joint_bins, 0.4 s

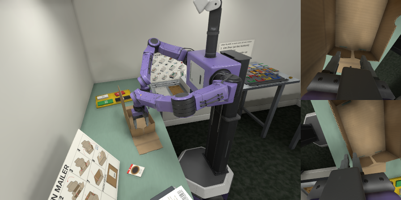R joints 115 29 53 110 -56 -72 0, 443 -98 902, 0 0 -100, 100 0 0, 14. L joints 93 26 74 91 -62 -90 7, 507 69 883, 1 0 -100, -99 -11 -1, 63. Torso joints 754. Base. Camera 554 898 1555, -12 -85 -51, -98 18 -7

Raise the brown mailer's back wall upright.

144 141 105 126 137 136 195 38 128 128 128 128 128 128 128 172 128 128 128 128
